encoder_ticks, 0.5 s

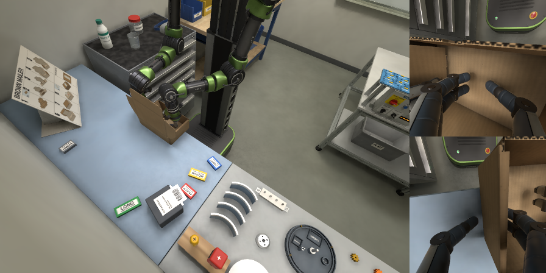R joints -14 4 91 -27 -101 -79, 477 -141 881, 1 22 -97, 2 97 22, 40, tips 0 -8 145, 12 49 146, -12 50 146. L joints -27 5 90 -14 -100 -65, 451 2 878, 1 -42 -91, 2 91 -42, 26, tips 0 22 145, 12 -21 146, -12 -21 146. Torso joints 750. Base. Camera 895 521 1711, -49 -29 -82, -59 80 7
1887,2094,3085,1745,895,1151,40,0,-8,145,12,49,146,-12,50,146,1739,2100,3070,1889,910,1307,26,0,22,145,12,-21,146,-12,-21,146,750,0,0,2048

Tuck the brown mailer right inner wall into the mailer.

1889,2094,3087,1744,895,1149,0,0,20,130,12,16,142,-12,18,143,1742,2096,3056,1893,919,1309,52,0,48,148,12,-22,147,-12,-21,146,749,0,0,2048
